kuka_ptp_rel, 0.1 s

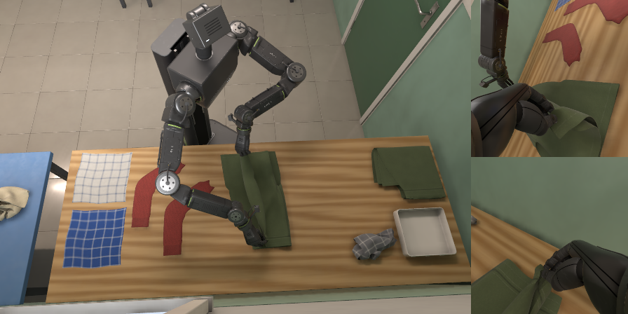R joints 46 66 -65 86 -151 37 -79, 605 -436 873, 41 27 -87, 70 -71 10, 0, tips 16 42 101, 19 52 106, 4 43 103, -10 42 102, -23 43 92. L joints 75 6 -97 118 45 -71 33, 327 -141 921, 21 14 -97, -19 98 10, 0, tips 14 -40 102, 18 -51 106, 3 -49 106, -11 -43 102, -23 -44 92. Torso joints 738. Base. Camera 595 -645 2217, -20 32 -92, 85 53 0

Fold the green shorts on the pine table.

R: PTP_REL {A1 1.38, A2 -0.66, A3 -0.12, A4 -0.26, A5 1.34, A6 1.40, A7 -1.52}
L: PTP_REL {A1 2.33, A2 1.31, A3 0.45, A4 0.42, A5 2.23, A6 0.78, A7 -0.16}
